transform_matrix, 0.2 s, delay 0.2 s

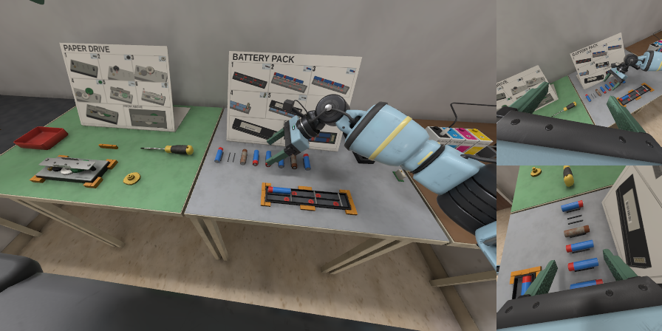R 612 -17 51, -1 68 -73, 100 1 0, 86. L 396 241 452, 83 -27 -50, -48 -79 -38, 110. Base. Camera 210 9 430, 65 8 -75, 12 -99 0
right matrix: -0.009 1.000 -0.012 0.612 0.730 0.015 0.683 -0.017 0.683 -0.002 -0.730 0.051; gripper: 0.086
left matrix: 0.290 -0.484 0.826 0.396 -0.555 -0.788 -0.267 0.241 0.780 -0.381 -0.497 0.452; gripper: 0.110
base: 0.000 0.000 0.000

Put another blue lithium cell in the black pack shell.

right matrix: -0.009 1.000 -0.011 0.615 0.730 0.014 0.683 -0.014 0.683 -0.002 -0.730 0.035
